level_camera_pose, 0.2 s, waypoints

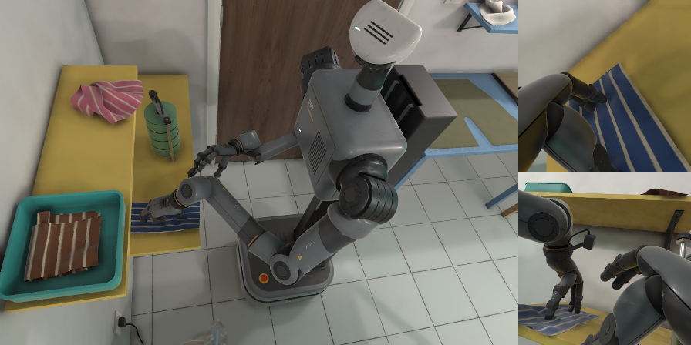R -54 961 641, -50 48 -72, -60 -79 -11, 81, tips 16 -2 124, 28 95 125, 6 95 124, -13 40 67. L -189 1012 484, -3 100 0, 99 3 16, 96, tips 17 8 122, 29 -105 124, 6 -107 125, -13 -40 67. Base. Camera 1026, 11 82 56, 99 -14 0
R486740410450548428440421489081t500500500i500500500m500500500r500500500 L453753371497600500599503516096t500500500i500500500m500500500r500500500 B500500500

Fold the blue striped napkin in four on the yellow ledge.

L454753371497600499598503519096t501500500i501498500r500500499
